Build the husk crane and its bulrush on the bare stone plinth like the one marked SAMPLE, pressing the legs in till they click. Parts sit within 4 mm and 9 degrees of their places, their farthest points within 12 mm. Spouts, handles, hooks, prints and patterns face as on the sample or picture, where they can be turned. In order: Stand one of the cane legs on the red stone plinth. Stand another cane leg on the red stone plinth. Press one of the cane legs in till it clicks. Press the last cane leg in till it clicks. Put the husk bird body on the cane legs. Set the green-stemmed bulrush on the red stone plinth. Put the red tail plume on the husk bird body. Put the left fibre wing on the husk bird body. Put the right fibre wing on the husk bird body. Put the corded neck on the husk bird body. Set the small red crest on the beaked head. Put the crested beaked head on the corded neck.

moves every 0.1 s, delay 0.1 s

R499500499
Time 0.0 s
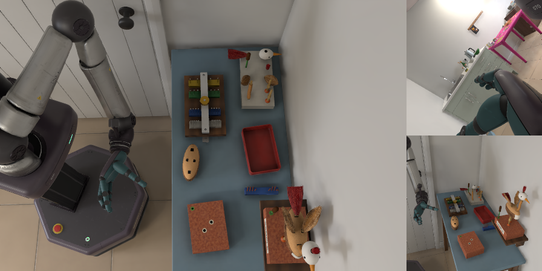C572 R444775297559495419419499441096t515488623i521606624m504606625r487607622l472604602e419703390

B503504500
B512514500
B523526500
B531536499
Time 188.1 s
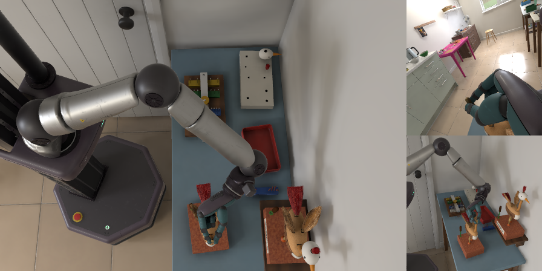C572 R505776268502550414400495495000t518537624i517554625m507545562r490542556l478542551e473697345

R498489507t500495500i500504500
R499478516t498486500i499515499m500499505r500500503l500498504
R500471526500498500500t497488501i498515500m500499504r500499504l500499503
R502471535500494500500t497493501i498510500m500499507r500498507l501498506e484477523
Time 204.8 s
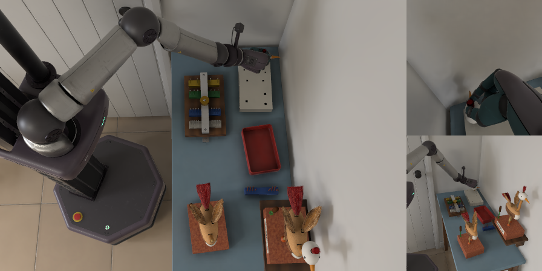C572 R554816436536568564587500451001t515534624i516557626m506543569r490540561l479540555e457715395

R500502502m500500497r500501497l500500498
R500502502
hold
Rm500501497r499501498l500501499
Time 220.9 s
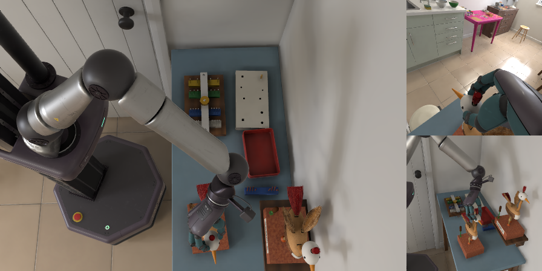C572 R505765266522590461415498448029t516524624i525567625m506569625r490543557l478542551e453670338

R499507499501500500500
R499507499
hold
hold
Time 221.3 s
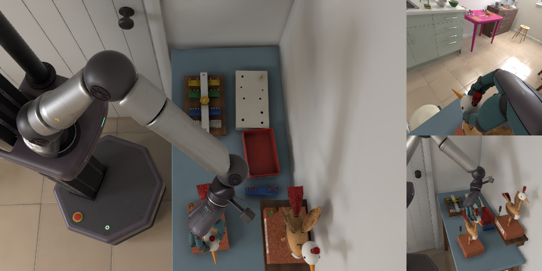C572 R505766266522590462415499448029t516524624i524566626m506568625r490543556l478542551e453670338

hold
hold
R499505500e501501495
R499508500e502501492
R499510500501500500500e502502490
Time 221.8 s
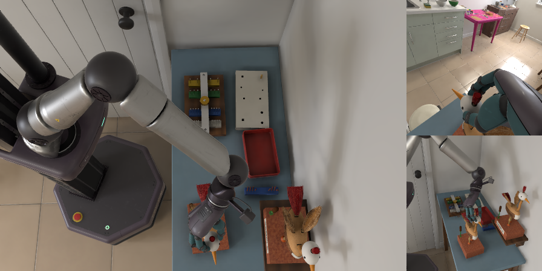C572 R505767266522590462415499448029t516524624i524566626m506568625r490543556l478542551e453670337

R498511500e502502491
hold
hold
Rt500538484m499479491
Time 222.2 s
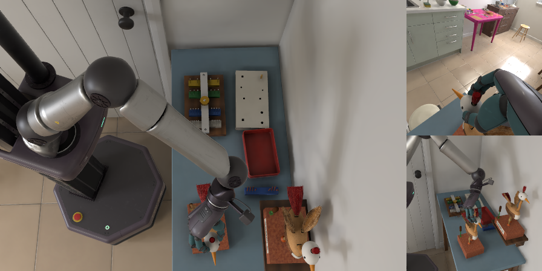C572 R505768265522590462415499448029t517524624i524566626m506568625r490543556l478542551e453670334

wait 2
R498504503500500500500
R497502504498501500500
R497500505497502500500
R497499505496502500500
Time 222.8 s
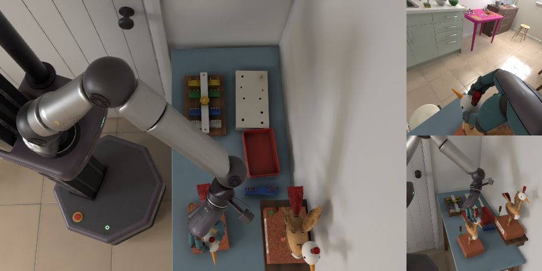C572 R504768266522589461414499449029t517524624i524567626m506568625r490543556l478542551e453670335

hold
hold
hold
hold
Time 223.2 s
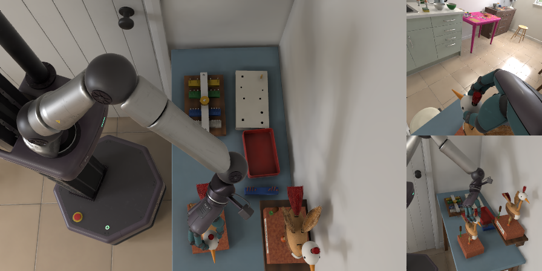C572 R504767267521588458414497450028t515524624i524566626m506568625r490543556l478542551e453670336

R497501501
R497501502
hold
hold
R499501501500500501500
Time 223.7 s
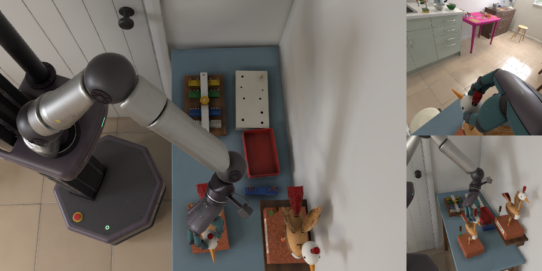C572 R504767267522588458414497450028t515524624i524566626m506568625r490543556l478542551e453670337

hold
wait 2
R498501500t500520495i499491498m499489496
R498500500t500499500i500499500m500499500
Rt500498500i500502500m500502500
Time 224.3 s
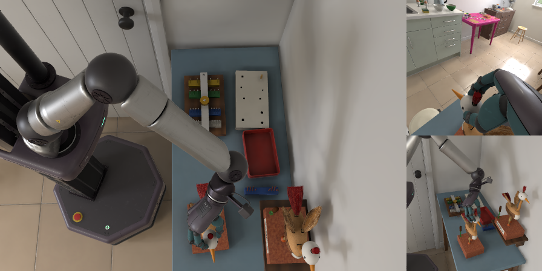C572 R504767267521588457414496450029t515523624i524567626m506569625r490543556l478542551e453670337

Rt500497500i500504500m500504500
Rt499492499i499512499m500510499r500499502l500499501
R498498500t499484499i499518499m500518499r500497503l501498505
R497488503t499488500i500513499m500511500r500498506l500499503
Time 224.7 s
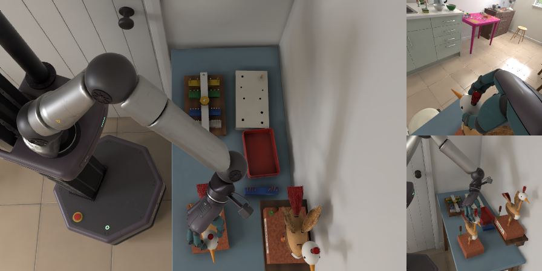C572 R504767267521588458414496450044t515517624i524575626m506576625r490542557l478541552e453670337

R496476506t500495501i500506500r500499504l501499505
R495466511l501499504
R495461516r500500502
R499466527t500501500r500500502l500499502
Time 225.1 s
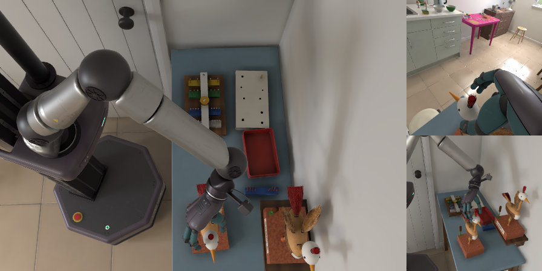C572 R503760270521588458414496450062t515508625i524585625m506585625r490540562l479539558e448666338

R503474539r500500502
R507482549r500500502l500500501e491495519
R509487551r500500502
R506492538r500500502
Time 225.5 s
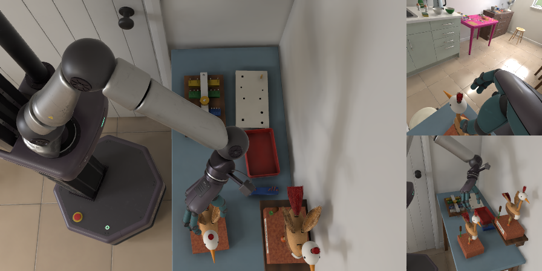C572 R504752282521588458414496450061t515509625i524585625m506585625r490540564l478539559e444663343

R503495521
R500498507
hold
hold
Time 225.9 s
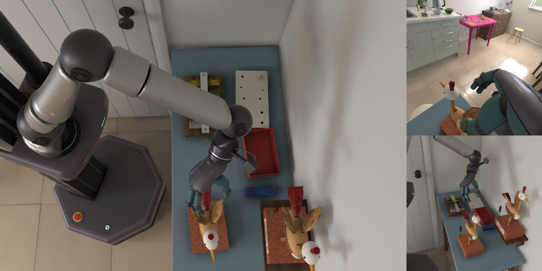C572 R505750290521588458414496450061t515509625i524585625m506585625r490540566l478539559e443663345

R503508514500492498500t500505500i500494500m500494500
R508516528501485497500t500511500i500488500m500488500
R512523541501478496500t500511500i500488500m500488500
R514524545501476495500t500511500i500488500m500488500
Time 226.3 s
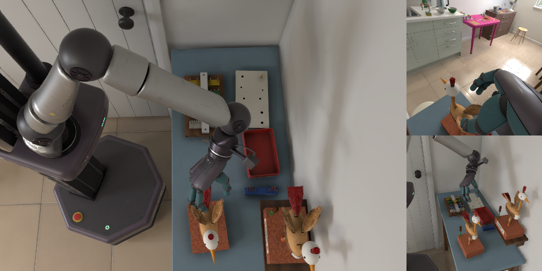C572 R507753295526588460418498442046t515516625i524576626m506576625r490540566l478539559e442662347

R514526546501475495500t500508500i500494500m500495500
R514526545501475495500t500503500i500496500m500496500
R514526545502474496500m500499500e497500516
R514526545502474496500t500506498i500496499m500496499r500500499l501500499
